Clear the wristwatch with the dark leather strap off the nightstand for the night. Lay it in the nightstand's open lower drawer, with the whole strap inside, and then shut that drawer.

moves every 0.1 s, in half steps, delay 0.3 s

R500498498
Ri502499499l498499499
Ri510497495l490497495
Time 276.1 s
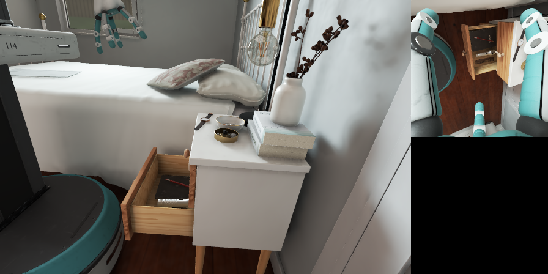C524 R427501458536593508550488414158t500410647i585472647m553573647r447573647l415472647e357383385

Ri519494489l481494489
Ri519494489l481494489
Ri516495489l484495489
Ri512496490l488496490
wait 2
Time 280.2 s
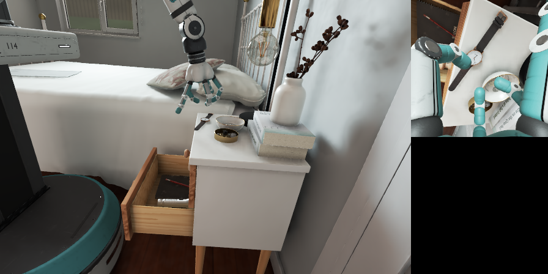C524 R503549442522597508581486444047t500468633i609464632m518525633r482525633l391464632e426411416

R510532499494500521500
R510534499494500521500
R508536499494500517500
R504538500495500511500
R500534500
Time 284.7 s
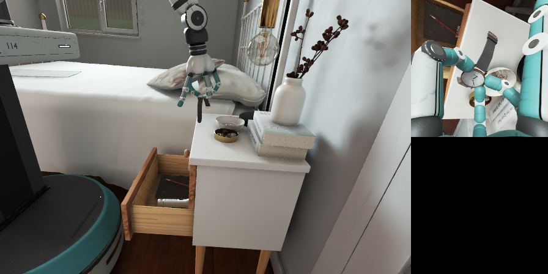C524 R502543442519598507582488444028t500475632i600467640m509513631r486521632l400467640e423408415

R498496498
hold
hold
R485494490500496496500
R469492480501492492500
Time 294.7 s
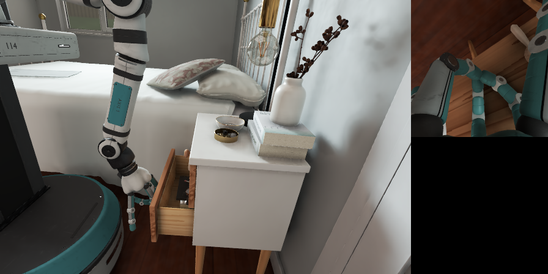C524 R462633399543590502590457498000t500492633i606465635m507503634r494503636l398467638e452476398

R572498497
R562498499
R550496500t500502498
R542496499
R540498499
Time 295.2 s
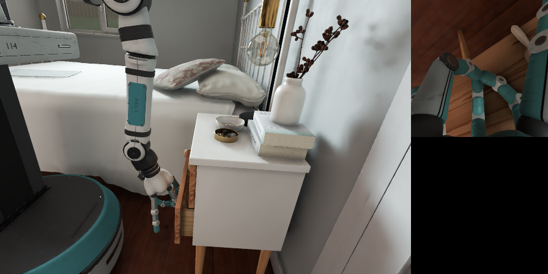C524 R481633398543590502590457498000t500492633i606465635m507503634r494503636l398467638e453475397

R538498499
R532496500
R522496499
hold
hold
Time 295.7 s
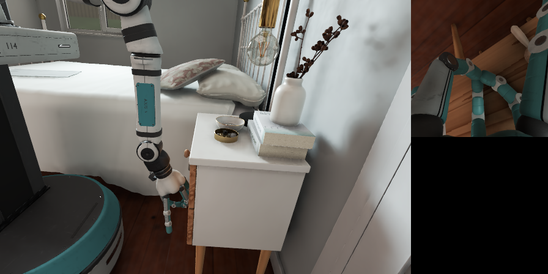C524 R489633398543590502590457498000t500492633i606465635m507502634r494503636l398467638e453475397

R504494500
R486490502t500502498m499501499r502500498
R460484503t500495500i502500498m504507501r497506501l498499498
R436480502t500478507i504499496m511518504r489517503l493498494
R426462501t500473507i507498494m516525506r482527504l490497491
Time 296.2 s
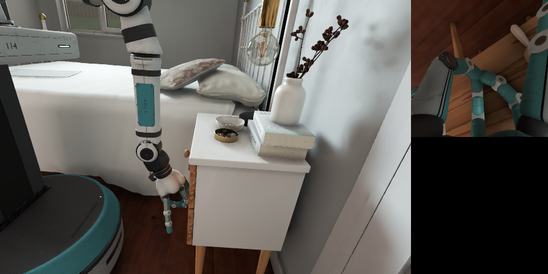C524 R489632398544590501590456498000t500492633i606465635m507503634r494503636l398467638e453474397

R424444501t500476505i509497492m514524505
R428434503t500486502r490516502l495498496
R434432502t500494500i504499496l497499498
R446440502t500499500m501502500r500503500l499500500
R456450501
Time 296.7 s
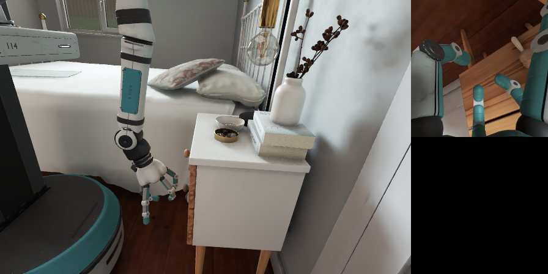C524 R471622399543590501590457498054t500465639i611464631m521527639r478527639l389464630e453466398

R468464500t500501499m499500500
R478476501t500501499
R488488501502500500500t500499500r501499500
R496496498t500499501
R500498498m499499500l500500499
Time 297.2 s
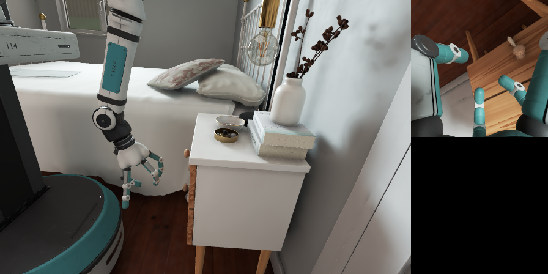C524 R459609399543590501590457498061t500462639i613463629m523531640r477531640l387464629e451452399

hold
hold
hold
Rl499500500
Rl500500501
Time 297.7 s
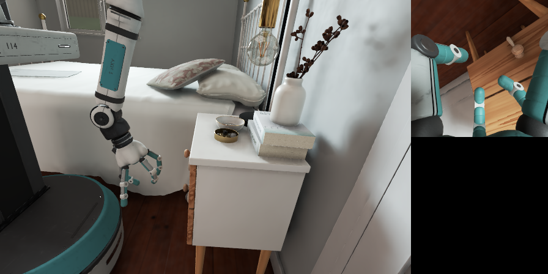C524 R458608399543590502590458498060t500461640i613463629m522531640r478530640l388464630e450451398

Rl500500501
hold
hold
hold
hold
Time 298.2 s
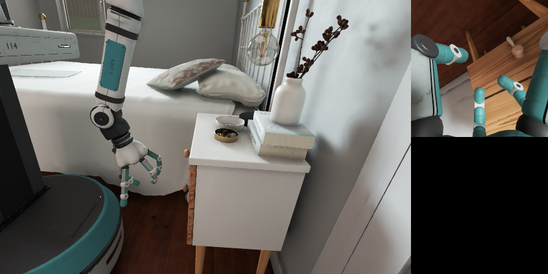C524 R458608399543590502591458498060t500461640i613463629m522530639r478530640l387464629e450451398

hold
hold
hold
hold
hold
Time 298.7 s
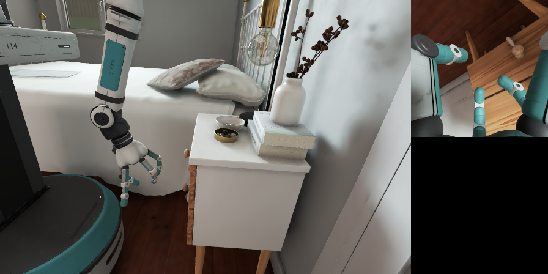C524 R458608399543590502591458498060t500461640i613463629m522530639r478530640l388464630e450451398

hold
hold
hold
hold
hold
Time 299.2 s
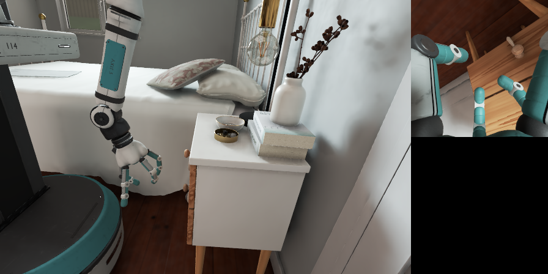C524 R458608399543590502591458498060t500461640i613463629m522530639r478530640l388464630e450451398

done
